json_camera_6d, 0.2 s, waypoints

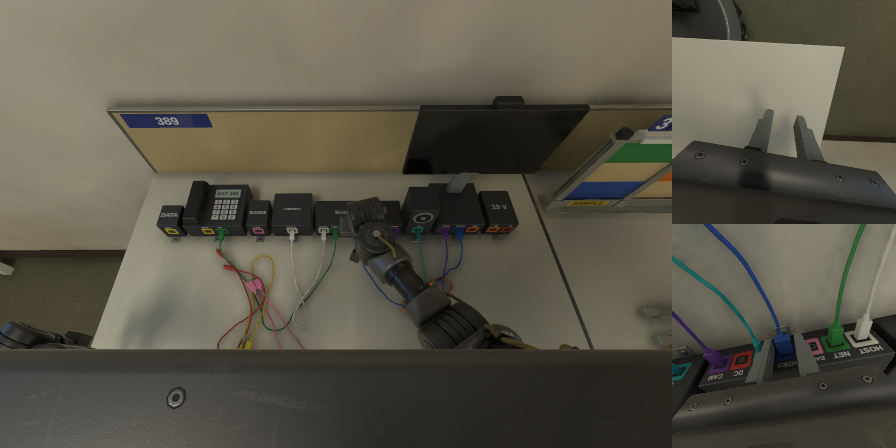R 66 31 891, 0 24 97, -100 1 0, 29. L -530 310 691, 0 50 87, -98 -15 9, 30. Base. Head 0 60. Camera 829, 0 -50 -87
{"right": {"position": [0.066, 0.031, 0.891], "rotation": [0.012, 0.970, -0.242, -1.000, 0.012, -0.002], "gripper": 0.029}, "left": {"position": [-0.530, 0.310, 0.691], "rotation": [-0.173, 0.854, -0.491, -0.985, -0.150, 0.086], "gripper": 0.030}, "base": [0.000, 0.000, 0.000], "head": [0.001, 1.046]}

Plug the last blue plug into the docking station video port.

{"right": {"position": [0.066, 0.031, 0.887], "rotation": [0.012, 0.970, -0.244, -1.000, 0.012, -0.002], "gripper": 0.034}, "left": {"position": [-0.530, 0.310, 0.691], "rotation": [-0.171, 0.855, -0.490, -0.985, -0.149, 0.085], "gripper": 0.030}, "base": [0.000, 0.000, 0.000], "head": [0.000, 1.044]}
